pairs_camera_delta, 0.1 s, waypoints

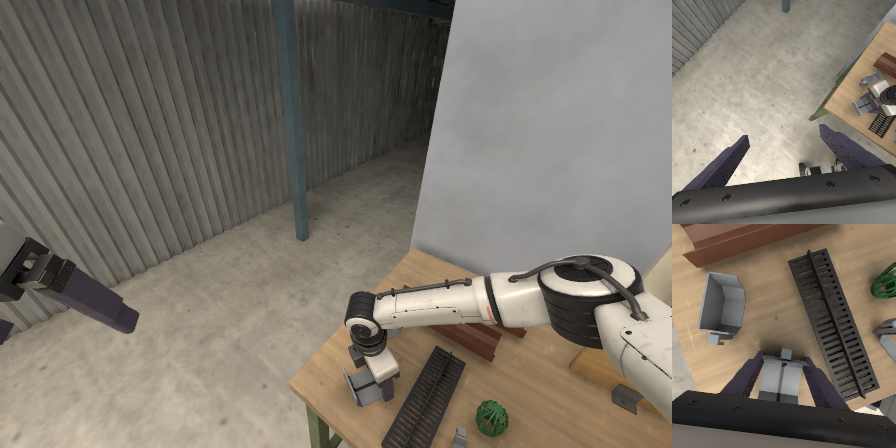R 100 358 631, 19 78 60, 38 50 -78, 70. L -313 116 310, -4 60 80, 99 -6 9, 128. Base. Camera 658, 0 -84 -54

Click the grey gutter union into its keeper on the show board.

R: position x=+20 y=-53 z=-46 rotation rx=+0.3 ry=-0.5 rz=+0.0 grip=-10 | L: position x=+0 y=+1 z=-1 rotation rx=-0.1 ry=+0.0 rz=+0.0 | base forward=+0 left=+0 turn_left=+0.0
